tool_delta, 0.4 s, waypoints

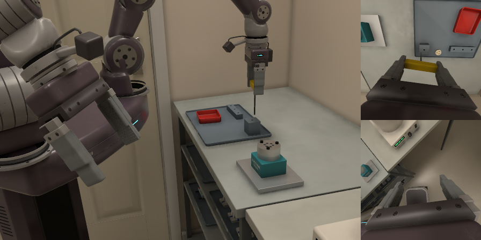R -109 222 435, 48 87 -10, -34 8 -94, 94. L 209 337 1052, -1 100 -1, -4 1 100, 75. Base. Camera 503, -3 38 92, 100 7 0

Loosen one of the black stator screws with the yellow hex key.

R500501500500500500500 L527413489500500601490 B500500500
